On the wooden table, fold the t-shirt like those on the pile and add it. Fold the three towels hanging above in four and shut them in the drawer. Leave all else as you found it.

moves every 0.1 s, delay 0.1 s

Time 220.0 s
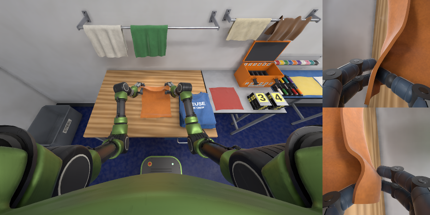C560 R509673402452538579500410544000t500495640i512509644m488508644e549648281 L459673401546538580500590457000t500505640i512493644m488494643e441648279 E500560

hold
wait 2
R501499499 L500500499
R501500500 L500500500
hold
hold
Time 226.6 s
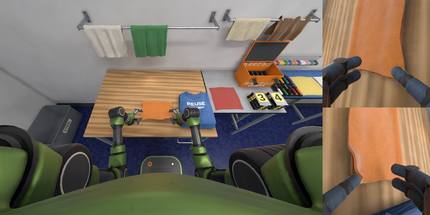C560 R519695346453566559499433574044t500468646i512530646m488530647e555654241 L456695346546565560501567426044t500531646i512470647m488470647e444654241 E500560

hold
hold
R499497503498503500500 L500498499498497500500
R497494508497506500500 L500497499497494500500
R494491515494511500500 L501495499495488499500
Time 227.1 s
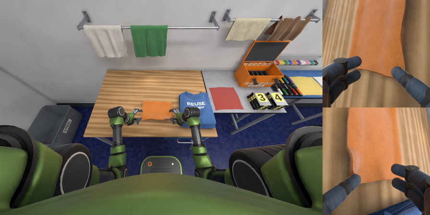C560 R519694346454566559500434575044t500469646i512530646m488530647e555654241 L456694346546566560502566425044t500531646i512470647m488470647e444654241 E500560

R492488520492515500500 L501494499493484499500
R490486523491517500500 L501493498491481499500
R488486524490518500500 L501493498490480499500
R487486524490519500500 L501493498490480498500
R486486523490519500500 L501493499491480498500
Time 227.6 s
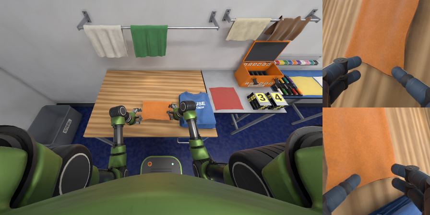C560 R515690354466573560516442580044t500469646i512530646m488530647e553654250 L456692345533572561519558421044t500531646i512470647m488470647e444654240 E500560

R485486522490519499500 L501493499491480498500
R484486522489519499500 L501493499491479499500
R483487522489519500500 L501492499491479499500
R482488521490519500500 L501492499490479498500
R481490520490519500500 L501493499490480498500
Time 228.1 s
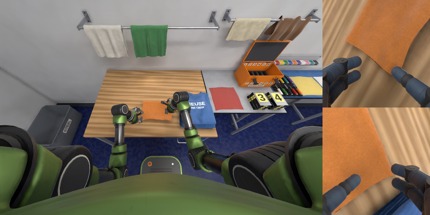C560 R510685363481581556536453581044t500469646i512530646m488530647e549653264 L456690345518579559542548423044t500531646i512470647m488470647e444654241 E500560

R481490519490519500500 L501493499490480498500
R481491518490519500500 L501493499491480499500
R480492517490519500500 L502493500491479498500
R480493515490519500500 L501493500491480498500
R479494514491520501500 L501493500491480497500
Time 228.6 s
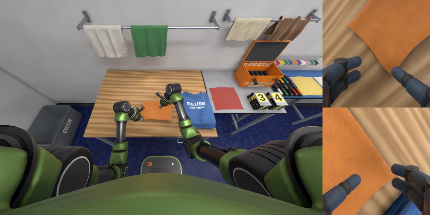C560 R503682370495588547556464574044t500469646i512530646m488530647e544649277 L456687345505586551563537432044t500531646i512470647m488470647e444655244 E500560

R478495514491521501500 L501493500492482495500
R477496513492521502500 L502493500493483494500
R475496513492521502500 L501493501494483493500
R474496513493521502500 L502493501494483492500
R472496512493521502500 L502493502494484492500
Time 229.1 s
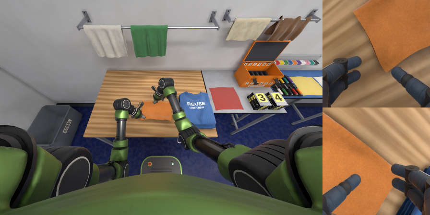C560 R494681376505593536575473560044t500469646i512530646m488530647e538644287 L456685345499590543580526446044t500531646i512470647m488470647e444655248 E500560

R471497512493521502500 L503493502494484492500
R470497512493521503500 L503493503494484492500
R469497511493521503500 L503493503494484492500
R468497511493522503500 L503493504494483493500
R467497510493522503500 L504493504494483493500
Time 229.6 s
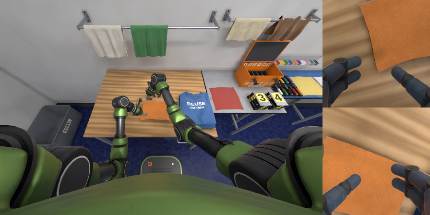C560 R483680380512596524590480538044t500469646i512530646m488530647e531637296 L457683346501594535592513464044t500531646i512470647m488470647e444654250 E500560

R466497509493522502500 L505493504494483492500
R465498508493521502500 L505493504494484492500
R463498507493521502500 L505494504494484492500
R464498506493521503500 L505494504495484493500
R468498505494518503500 L504495504495486494500
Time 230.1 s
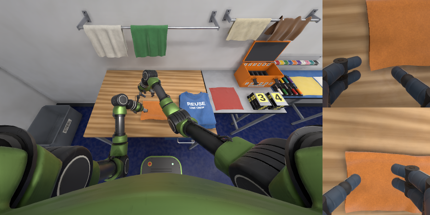C560 R469680384515598510598484512044t500469646i512530646m488530647e522628304 L459681348503596527599501485044t500531646i512470647m488470647e443654253 E500560

R475498504496515502500 L504495503496489495500
R484499502 L503496502498493496500
R492499500499505501500
hold
hold
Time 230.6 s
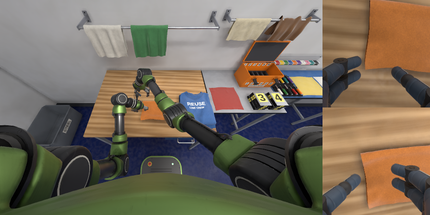C560 R461680385514599503599486497044t500469646i512530646m488530647e516620309 L460679349506597524600495497044t500531646i512470647m488470647e444654254 E500560

hold
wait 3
R502499498
hold
hold
hold
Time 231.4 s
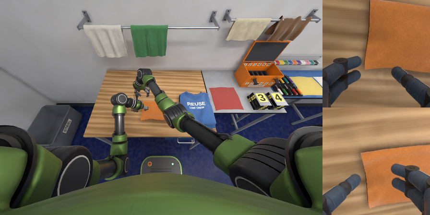C560 R461680385513599503599487497044t500469646i512530646m488530647e516620309 L460679349506597524600495497044t500531646i512470647m488470647e443654254 E500560

hold
R501501499 L501501499
R501507499e499505502 L501507499e500508502
R501516499e499514502 L501517499e500517502
R501526499e499522502 L501527499e500525501
R501531499e499526502 L501532499e500528500
R501532499e499526502 L500532499e500529500
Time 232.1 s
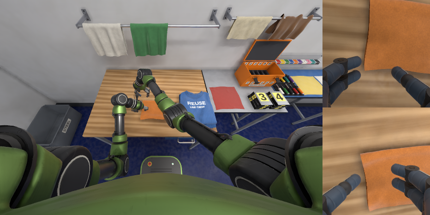C560 R461680385513599503599487497044t500469646i512530646m488530647e516620309 L460680349506597524600495497044t500531646i512470647m488470647e443654254 E500560

R501530499e499527502 L500530499e500529501
R501529499e499527502 L500529499e500529502
R501528499e499527501 L501528499e500529502
R501524499e500527501 L501524499e500529503
R501516499e500523501 L501517499e500524504
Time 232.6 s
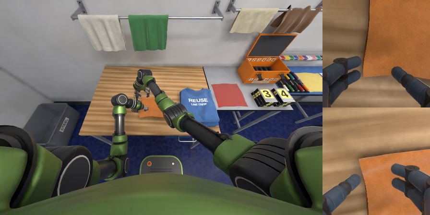C560 R461681385513599503599487497044t500469646i512530646m488530647e516620309 L460681349506597524600495497044t500531646i512470647m488470647e443654254 E500560

L501508499
hold
hold
hold
R501502497 L501502498
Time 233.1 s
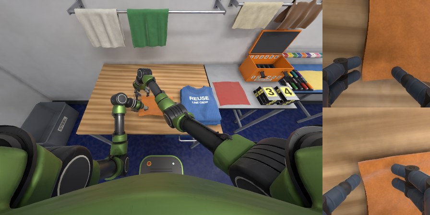C560 R461679385513599503599487497044t500469646i512530646m488530647e516620309 L460679349506597524600495497044t500531646i512470647m488470647e443654255 E500560

R500504496 L500505497
R499507495 L499508495
R499510494 L499511494
R499512493 L499512493
R499513494 L499514494500500501500
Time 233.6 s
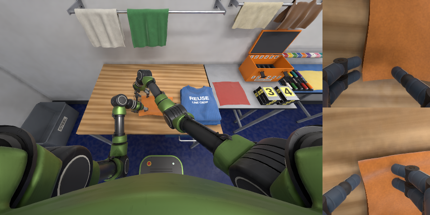C560 R461682384513599503599487497044t500469646i512530646m488530647e516621308 L459682348506597524600495497044t500531646i512470647m488470647e443654253 E500560

R500514495 L499514495
R500514497 L500515497
R501513498 L500513498
R501509499 L501510499t500499500i500501500m500501500
R502506499t500508498i500494499m500493499 L501506499t500494499i500504499m500505499
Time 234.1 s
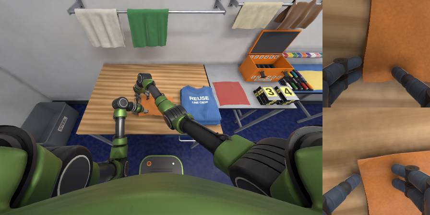C560 R460687383513599503599487497044t500469646i512530646m488530647e516621307 L459687347505597524600495497044t500531646i512470647m488470647e444654250 E500560

R502502499500500499500t500518495i500487497m500486497 L502503499t500487497i500509498m500510498
R503501499t500528489i500478493m500477493 L503502499t500477492i500517495m500518495
R503500499t500529487i500476492m500475491 L503502499499500500500t500469486i500524492m500525491
R503500499500500499500t500517493i500484495m500483494 L503501499t500478491i500519495m500519494
R503500499500500498500t500506499i500492499m500491498 L503500499500500499500t500490497i500510498m500510498
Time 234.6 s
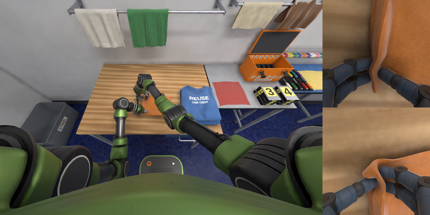C560 R461689383514599503599486497002t500493637i512512642m488512642e516621308 L459688347506597524600495497005t500509638i512486642m488488642e444654250 E500560

R503499499t500501502i500496500m500496500 L504500498t500497500i500505499m500503500
R504499499500500498500t500492505i500504502m500504502 L504501498t500506504i500498502m500496502
R504500499500500498500t500486506i500509503m500509503 L504501498500500499500t500512505i500493503m500491503
R504500499500500498500t500488505i500508503m500509503 L504501499t500511506i500494503
R504500499500500497500t500490504m500508503 L504501499t500510504m500493503
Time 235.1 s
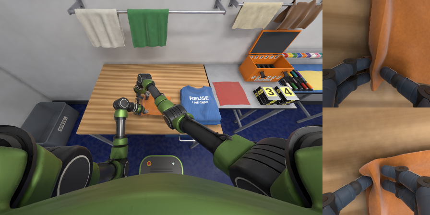C560 R462689383517599503599483497016t500483644i512517645m488516645e516621308 L460688347507597524600494497015t500515643i512482646m488484645e444654250 E500560

Rt500496501m500504501 L504501499500500499500t500506503
R503500499500500497500t500508497i500494498m500494498 L504501499t500495498i500507498m500504499
R503501499500500497500t500520492i500485495m500484495 L504502499499500498500t500485494i500514495m500512496
R503501499500500496500t500529485i500477490m500476490 L504502499t500475487i500522491m500521491
R503500498500500496500t500526485i500478490m500477490 L504501499t500474485i500522490m500522490
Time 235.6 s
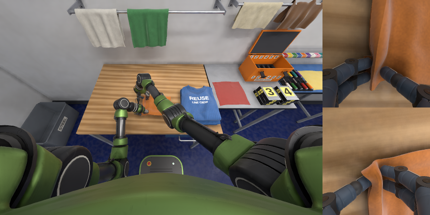C560 R463689383521598503598479497005t500490641i512512644m488512644e515620308 L461688347508597524600492497006t500511642i512488644m488488644e444654250 E500560

R503499498500500496500 L503500498500500499500t500477487m500518492
R503499499500500496500t500522487i500481492 L503500498500500498500m500518492
R503499499 L503500498t500477487i500519491m500518492
Rt500523487m500481491 L503500499
R503500499 L503500499500500499500t500477486i500520491m500519491
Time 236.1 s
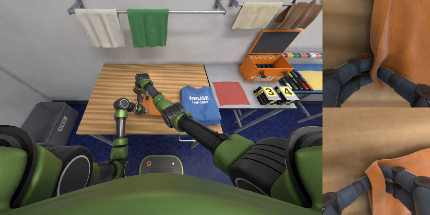C560 R464688383526597502597475497002t500491641i512510643m488510643e514618309 L462688347510597524599490497002t500509641i512490643m488490643e444654250 E500560

Ri500481491
hold
Rm500480491
hold
hold
Rt500524486i500480491
hold
Rm500480490
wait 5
R501497499 L502497499
R502493499500500501500 L503494499500500501500
R504488499500500502500 L504489499500500502500
R506483499500500503500 L506485499500500503500t500476486
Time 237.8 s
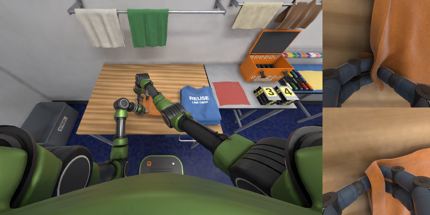C560 R464688383526597502597474497002t500491641i512509644m488509644e514619309 L463688347511597524599490497001t500509641i512490644m488491643e444654250 E500560

R509481499500500503500 L508482498500500503500
R510480499500500504500 L510480498500500504500
R512480499500500504500 L512480498500500504500m500519491
R513481499500500505500 L513481499500500505500
R515482499500500505500 L514482499500500505500
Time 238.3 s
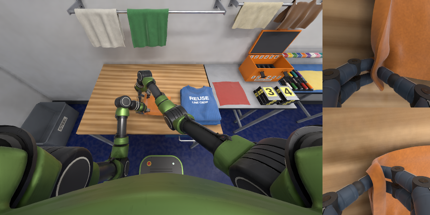C560 R467681382521598503598479497002t500491641i512509644m488509644e517623307 L465681347506597524600494498001t500509641i512490644m488490643e444654251 E500560

R515483498500500506500 L516483499500500506500
R517484498500500506500 L517484498500501506500
R518485498500500506500 L518485498500500506500
R519486498500500506500t500525485 L519486498500500506500m500520491
R519487499500500506500 L519488499500500506500i500521490
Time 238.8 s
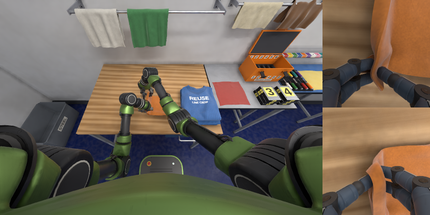C560 R472675382514599503599486497002t500490641i512509644m488509644e523628305 L471675347499597523600502497001t500509641i512490644m488490644e445654255 E500560

R520489499500500507500 L520489499500500506500
R520490499500500507500 L520490499500500507500m500520490
R522491499500500507500 L521491498501501507500t500475485
R522493498500500507500 L522493498501501507500
R522493498500500507500 L522494498500500507500
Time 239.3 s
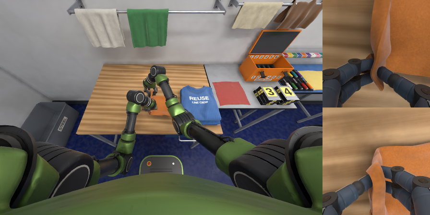C560 R479671382505600503600495497002t500491642i512509644m488509644e529632303 L478671347490597523599511497001t500509641i512490644m488491644e447654259 E500560

R522495498500500507500 L522495498500500507500
R519496498500500506500 L519496498500500506500
R515498499500500505500 L516498498500500505500
R510498499 L510498499
R505499499
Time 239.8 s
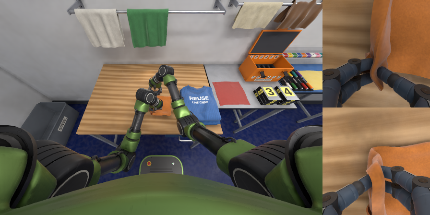C560 R487669382497600503600503497001t500490642i512509644m488509644e535635301 L485670346482595523598519497001t500509641i512490644m488491644e450653262 E500560

R502499499500500501500
hold
hold
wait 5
R503500499500500501500 L504500499500500501500
R506501499500500503500 L508501498500500502500
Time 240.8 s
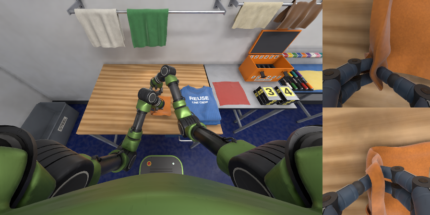C560 R488669382495600503600505497001t500490642i512509644m488509644e536635300 L486669346481595523598521497001t500508641i512490644m488491644e451653263 E500560

R512502499500500505500 L513503498500500504500
R516504500500500506500 L518504498500500505500
R519505500500500507500 L521505499500501506500
R521506499500500508500 L522506499501501507500
R521507499500500509500 L522507499500500507500
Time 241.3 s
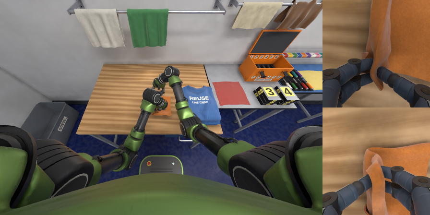C560 R492671382489599503599511497001t500490642i512509644m488509644e539637299 L491671346476594523597525497001t500508641i512490644m488491644e453652265 E500560

R521508499500500509500 L522508498500500508500
R520509499500500510500 L522508498500500508500
R519509500500500510500m500480490 L521510498500500508500
R518511500500500510500 L520511499501500508500
R517513500500500509500 L519512499501501507500i500522489
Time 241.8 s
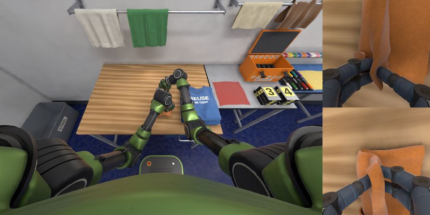C560 R499674382477597502597523497001t500490642i512509643m488509644e545640297 L499674346466591523593535497001t500508641i512490645m488491644e458651267 E500560

R516514500500500509500 L517514499500501506500
R515514500500500509500 L516515498500500506500
R515515500500500510500 L516515499500500507500
R515516500500500510500 L516515498500500508500
R513514499500500509500 L514514498500500507500
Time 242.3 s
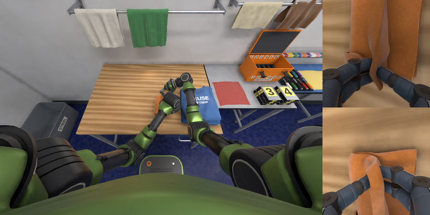C560 R505679382465594502594535498001t500490642i512508643m488509644e549641295 L506679346458588523590544497001t500508641i512489645m488491644e462650269 E500560

R510511499i500481491 L511511498500500505500
R506506499
hold
L500501499
hold
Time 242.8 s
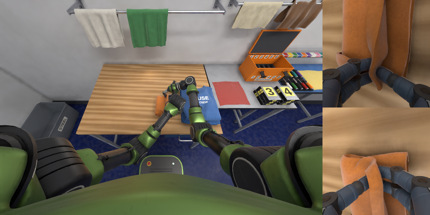C560 R509683382458591502591542498001t500490642i512508643m488509644e552642294 L509683346452584523586550497001t500508641i512489645m488490644e466648271 E500560

hold
hold
Rt500526484
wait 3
Rt500522488i500485493m500484493 Lt500479488i500520490m500519491
Rt500517492i500489496m500488495 L500499499t500489496i500511496m500510497
R500499499t500515493i500491497m500490496 Lt500505503i500498501m500497501
R501499499t500506498i500498500m500497499 L501499499t500510504i500494502m500493502
Rt500496502i500505502m500505502 Lt500511503i500494501m500492501
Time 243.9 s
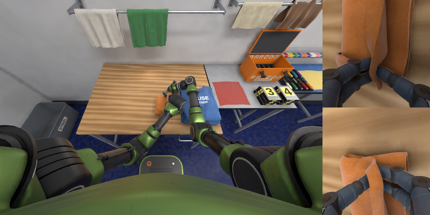C560 R509683382458591502591542498002t500489643i512509644m488509644e552642294 L510683346452585523587550497003t500509642i512488646m488489645e466648271 E500560

Rt500493502i500508502m500508502 Lt500509502i500495500m500494501
Rt500493502i500508502m500508502 L500499499t500503501m500498500
Rt500494502 Li500499500
Rt500495501i500504501m500504501 Lt500502500i500498500m500498500
R500499499t500497500i500502500 L500499499t500503500
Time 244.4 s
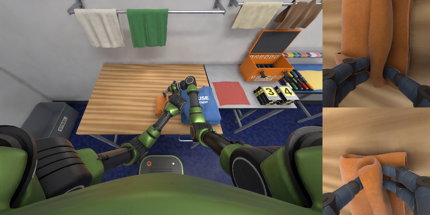C560 R509683382458591502591542498018t500482645i512517647m488517647e552642294 L510683346452585523587550497020t500519646i512482646m488483646e466648271 E500560

Rt500499500
Rm500501500
Rt500498500i500503500m500503500 L500499499t500504500i500498500m500497500
R500498499 L501499499t500505500
R501498499t500495500i500505500m500505500 Lt500507500i500495500m500495500
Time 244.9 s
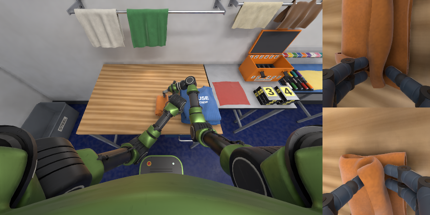C560 R510683382458591502591542498025t500478646i512520647m488521647e552642294 L510683346452585523587550497026t500523645i512479646m488480646e466648271 E500560

R503498499500500501500 L503498499t500506500i500496500
R507498500t500496500i500505500m500504500 L507498498500500499500t500507500i500495500m500495500
R514498500500500502500i500503500 L514497496
R520497501t500497500i500504500m500504500 L519497494500500498500t500506500i500496500m500496500
R525496501500500502500 L522496493500500498500
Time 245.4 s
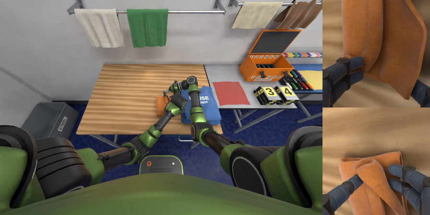C560 R512683383457590502590543497036t500473646i512526647m488526647e553641294 L513683346452585523587549497040t500530645i512474647m488474646e467648272 E500560

R525493501500500502500t500497500i500503500 L520494492500500496500t500504500m500497500
R523489502 L516489491501500493500i500499500
R519484502m500501500 L510484490501500491500i500499500
R515480502 L505479491501500491500i500501500m500501500
R511476502 L502477491500500491500t500491499i500507499m500507499
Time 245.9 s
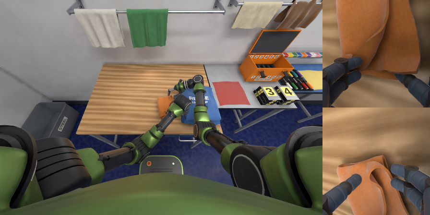C560 R521679384455589502589545497042t500470646i512529647m488529647e556641295 L520679343459588524590543497047t500535645i512471647m488471647e469647271 E500560

R508474502 L500475492500500492500t500483496i500513497m500513497
R506475503t500499500 L499476493499500493500t500479494i500515496m500515496
R504479502 L499479494500500494500t500504501i500493501m500493501
R502485501 L499485495
R500491500 L499491497
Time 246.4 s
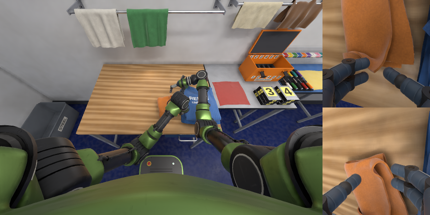C560 R524671385455589502589545497043t500469646i512529647m488529647e558639298 L520671340468592524594534497027t500522643i512479645m488478645e467648270 E500560

hold
hold
hold
L500499499
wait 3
R498499499
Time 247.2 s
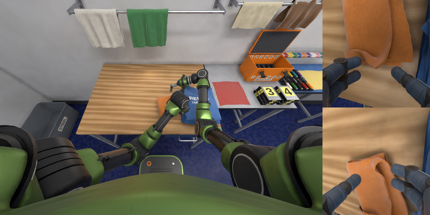C560 R524669385455589502589545497043t500469646i512529647m488529647e558639298 L521669340469592524594533497043t500531645i512471647m488470646e467648270 E500560

hold
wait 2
R499499498501500501500i500501500m500501500 L498498497500504500500
R498498496501499501500t500499500i500502500m500502500 L497496495501507501500
R498498494501498501500 L496493492502513502500
R497498492501497501500t500498500i500502500m500503500 L495491489502517502500
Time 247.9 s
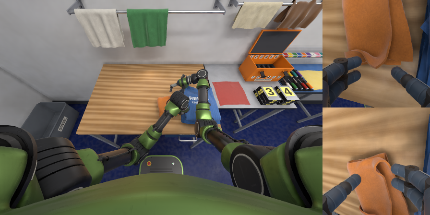C560 R524669385454589502589546498044t500469646i512530647m488530647e558639298 L520669340469592525594533495043t500531645i512471647m488470646e467648270 E500560

R496498491501497501500 L494491487503521503500
R495498491501497502500t500497500i500502500m500503500 L494492487503522503500
R495499491501496502500t500498500 L494493488503523503500
R495499491501496502500t500498500i500502500 L494494489503522503500i500501500m500501500
R495499490501496501500i500502500 L494495490503522503500i500501500
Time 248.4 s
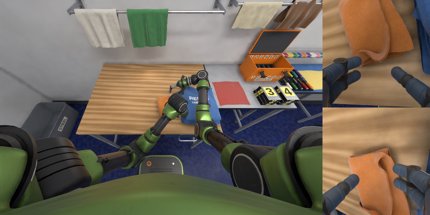C560 R523669382453588501588547502050t500466646i512532647m488533647e558640296 L519666336474590536589537472043t500531645i512471647m488470646e464650267 E500560

R495499490501496501500t500498500i500503500m500502500 L495496491503522504500i500501500
R495499490501496501500i500502500 L495497492503523504500i500499500
R495499490501497502500t500498500i500502500m500503500 L496498493503523504500i500501500
R495499490501497501500 L496498494503522503500t500499500i500499500
R495500489501497500500t500498500i500502500 L497499496504522503500i500501500
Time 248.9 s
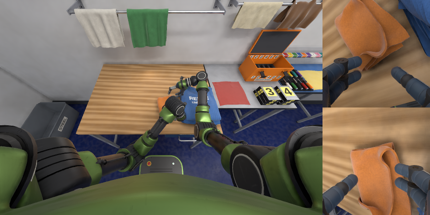C560 R521669379451587500587549507054t500464646i512535647m488535647e557641295 L517665333482587546575543449042t500531645i512471647m488471646e461651263 E500560

R495500489501497498500 L497501497504522504500i500499500
R494502489501498497500t500498500i500502500m500502500 L497503498505522504500i500500501
R493503489501498496500 L497505498505522505500i500499500
R493505488500499495500t500498500i500502500 L497507498505522505500i500501500
R492506487500499495500 L497508498506522505500
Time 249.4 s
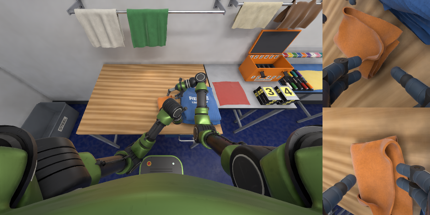C560 R519669375453588500588547510059t500462646i512537647m488537647e556643292 L517665332493583555555549432042t500530645i512471647m488471646e458652260 E500560

R493507487500499495500i500502500m500502500 L498509498506522504500
R493508488501499495500t500499500 L498510498506522504500
R493509488501498495500t500498500i500502500 L498510499505522504500
R493509489501498495500 L498510499505522505500
R494509490501498495500m500502500 L497510499505522505500i500501500
